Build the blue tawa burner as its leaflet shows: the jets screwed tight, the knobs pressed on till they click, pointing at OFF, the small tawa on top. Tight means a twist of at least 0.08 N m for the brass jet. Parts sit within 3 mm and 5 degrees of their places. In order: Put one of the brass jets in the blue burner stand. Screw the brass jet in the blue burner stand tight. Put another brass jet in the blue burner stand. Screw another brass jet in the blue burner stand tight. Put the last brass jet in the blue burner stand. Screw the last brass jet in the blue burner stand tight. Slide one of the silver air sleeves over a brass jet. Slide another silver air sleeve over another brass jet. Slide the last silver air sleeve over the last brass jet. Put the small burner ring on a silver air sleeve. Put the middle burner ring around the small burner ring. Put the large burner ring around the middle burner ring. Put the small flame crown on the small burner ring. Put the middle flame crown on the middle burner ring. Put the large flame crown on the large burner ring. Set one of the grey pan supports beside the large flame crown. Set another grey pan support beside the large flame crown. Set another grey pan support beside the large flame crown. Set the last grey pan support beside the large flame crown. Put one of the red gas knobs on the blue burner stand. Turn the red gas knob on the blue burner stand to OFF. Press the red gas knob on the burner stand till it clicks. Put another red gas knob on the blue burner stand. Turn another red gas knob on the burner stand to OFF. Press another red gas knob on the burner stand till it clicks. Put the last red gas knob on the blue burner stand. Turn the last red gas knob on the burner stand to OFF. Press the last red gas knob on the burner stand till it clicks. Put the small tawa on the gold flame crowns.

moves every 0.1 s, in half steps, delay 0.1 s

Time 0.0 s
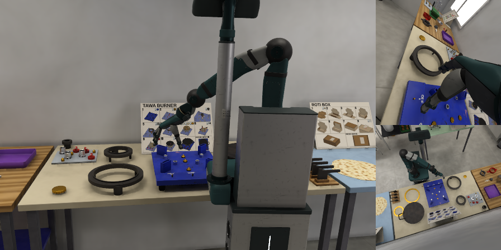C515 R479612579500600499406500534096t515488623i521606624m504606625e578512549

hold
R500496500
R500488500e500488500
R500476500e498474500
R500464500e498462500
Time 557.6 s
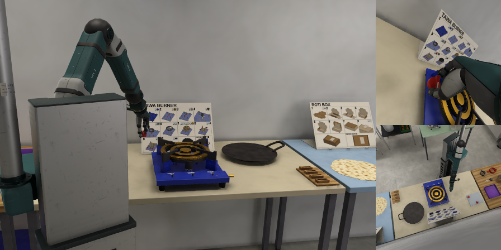C515 R449616630499600500536500593018t516523624i515568625m506545563e421500544

R604500445500522498500
R602500445498522500500
R602500445498524500500
R602500445500524500500
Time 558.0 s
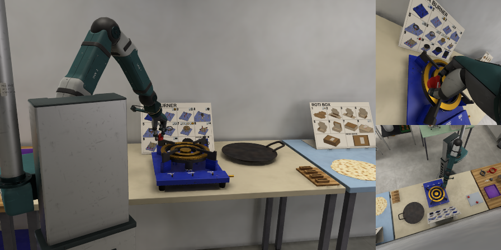C515 R470616619500600500551500586018t516523624i515568625m506545563e428499540

R602500445500522498500
R602500445500522498500
R603500443500522500500
R603500443500522500500
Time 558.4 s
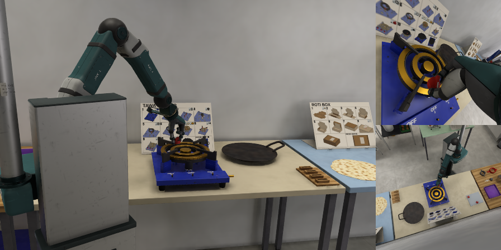C515 R493616606500600500566500575018t516523624i515568625m506545563e438500535

R602500445500522500500
R603500443500520500500
R601502442500520498500
R598512444500518498500
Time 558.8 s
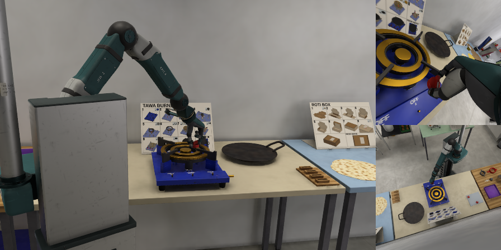C515 R515616595499600500577500563018t516523624i515568625m506545563e446504532

R588532451500516500500t500514497
R560562466500510500500
R532580481500506498500
R511574491
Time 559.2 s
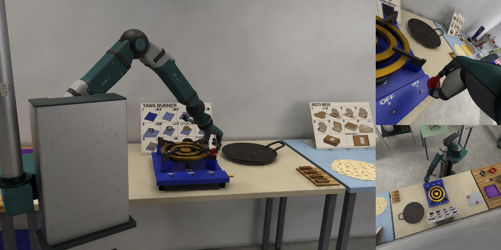C515 R529623587499600500583501555018t516523624i515568625m506545563e454510532

R502552496
R500524498
hold
hold
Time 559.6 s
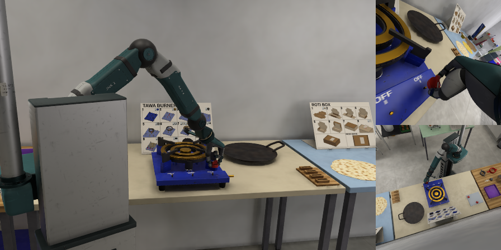C515 R531634586500600500584500554018t515523624i515568625m506545563e460516535

R498508500
R496516502
R494520501500498500500
R496520502
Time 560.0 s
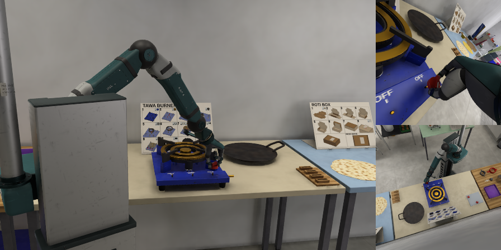C515 R530636586500600500584500555018t515523624i515568625m506545563e460517535

R496520502
R496518502
R498512502
R498504500
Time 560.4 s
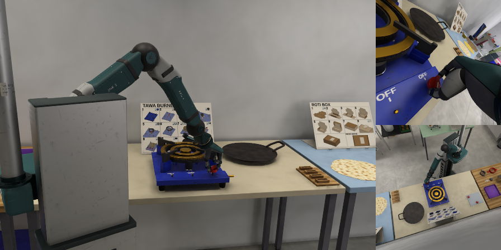C515 R529640586500600500583500555018t515523624i515568625m506545563e461519536

hold
hold
R500500500
R502504500
R502508500
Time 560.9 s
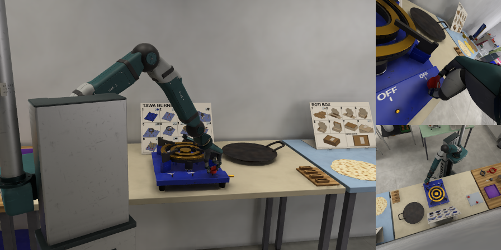C515 R529641586500600500583500555018t515523624i515568625m506545563e462519536

R500508500
R500508500t499514497
R500508500
R500508500
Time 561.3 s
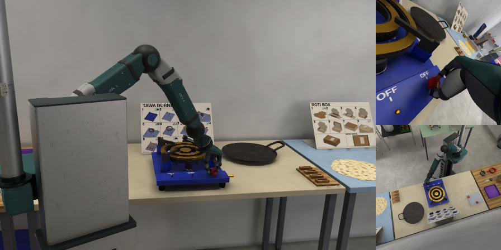C515 R530643586500600500583500555018t515523624i515568625m506545563e463521537

hold
hold
hold
R498500498508512505500
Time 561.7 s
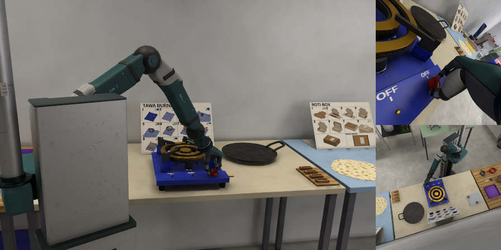C515 R530644586500600500583500555018t514524624i515568625m506545563e463521537

R498500498513522509500
R500500496517528510500
R500500496519528508500
R498500496519528506500t503514497
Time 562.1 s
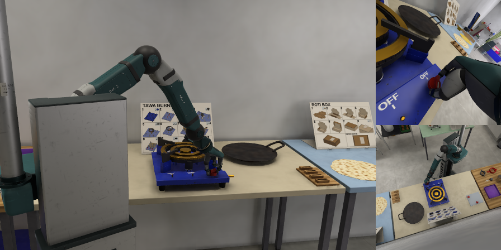C515 R529644586495599511591500541018t513524624i515568625m506545563e463521537

R499500494519528506500
R498502496519526506500
R498502496521526506500
R498502496522526504500
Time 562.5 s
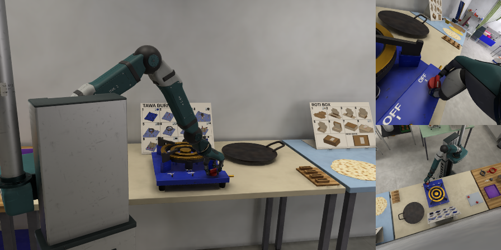C515 R529644586495596529598500519017t514524624i515569625m506545563e464521536

R496502496524524503500
R496502496524524503500
R496502496526524503500
R496504498526522501500
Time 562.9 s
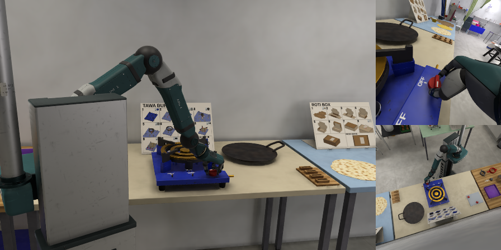C515 R529644585500589546600500501017t514524624i515569625m506545563e464522535

R496504498526520499500
R496504498528520497500
R496504498528520497500
R496504498528518497500
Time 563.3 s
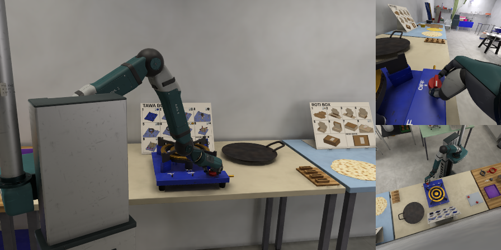C515 R529644585510578562599500485017t514524624i515569625m506545563e466524536

R496506498529516495500
R496504500519510496500
hold
hold
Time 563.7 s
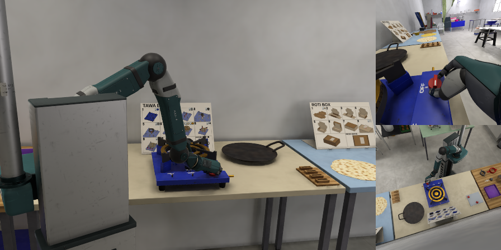C515 R529644585516568571598500478017t514525624i515569625m506545563e468527537

R500500502500500500500t502509498i502489498
Rt501503499i501496499
Rt500499500i500501500
Rt500497500i500503500
Rt500495500i500505500
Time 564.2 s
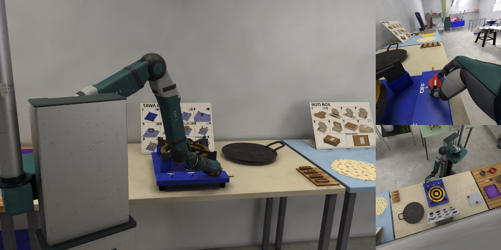C515 R529644585516568571598500478019t514523624i515571625m506545563e468527537

Rt501489500i500511500m500499505
Rt501491500i500508500m500498507
Rt501495500m500499509
hold
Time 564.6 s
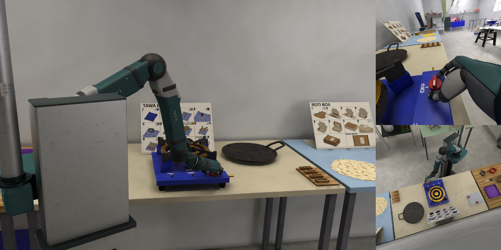C515 R529644585516568571598500478033t515514624i515580626m506543568e468528537

Rm500501504
R500500500498498500500
R500498502488492503500
R502496502475486503500m500500501
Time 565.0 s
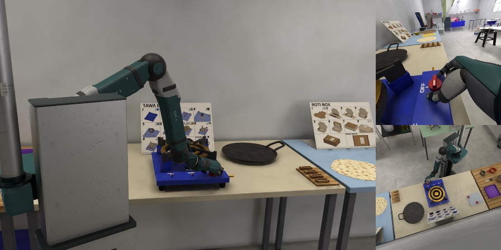C515 R529645585515570570598500479034t515513624i515581626m506544573e467527537

R504496504470482503500
R504496504470480503500
R502496504470478503500
R502496504472478503500
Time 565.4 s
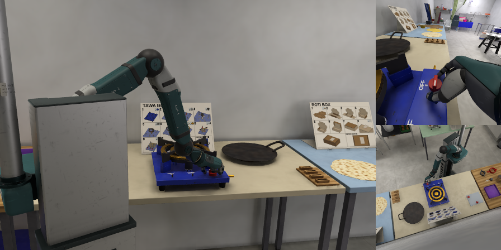C515 R529644585505583555600499493034t515513624i515581626m506544574e465523536

R502496504472478501500
R502496504474476499500
R502498504474474497500
R501498506474472497500
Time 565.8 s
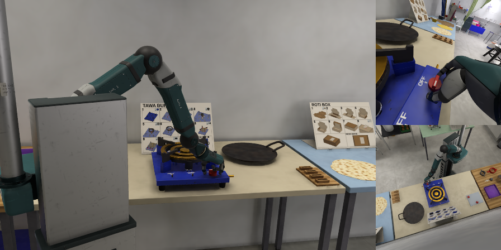C515 R529644585497592539600499508034t515513624i515581626m506544574e464521536

R501498506476472495500
R500498504479472494500
R500498504479472494500
R500498504479472494500
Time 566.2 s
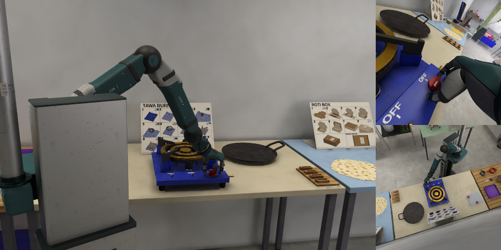C515 R529644586495598519595499531034t515513624i515581626m506544574e463521536

R499500506481472492500
R499500506481472490500
R498500504483470490500
R498500504483470488500
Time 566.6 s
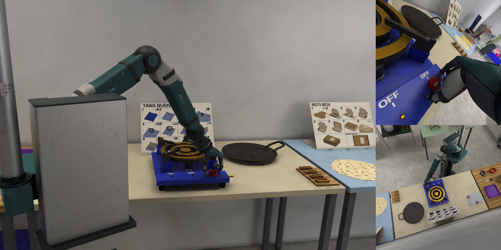C515 R529644586498600505588500548034t515513624i515581626m506544574e463521537

R498500504483470488500
R498500504483472486500
R496500504485472486500
R496500502486472484500
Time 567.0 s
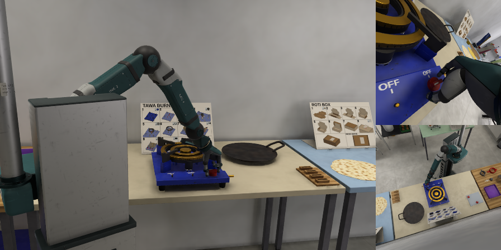C515 R529644586507600493575499567034t515513624i515581626m506544574e462521538

R496500502486472484500
R496500502486472482500
R496500502486472480500
R494502501488472481500
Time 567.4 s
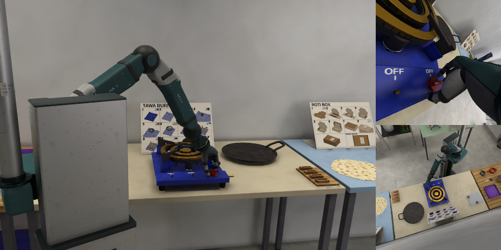C515 R529644586523596485557499582034t515513624i515581626m506544574e461521539

R494502501488474479500
R494502499488474477500
R494502499490476477500
R494502499491476475500
